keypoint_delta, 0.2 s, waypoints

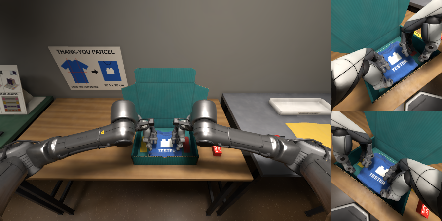R 48 532 364, -21 92 -34, -17 31 94, 30, tips 15 28 134, 25 74 135, 7 74 135, -11 74 132. L -61 533 364, 20 92 -34, -18 -31 -93, 30, tips 15 -28 135, 25 -74 135, 6 -74 135, -11 -74 132. Base. Head 0 42. Camera 1445, 0 67 74, 100 0 0

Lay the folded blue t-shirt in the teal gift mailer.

R503494502501501498499502507t500498500i500502500m500502500r500502500 L498494502499501498501502507t500501500i500499500m500501500r500499500
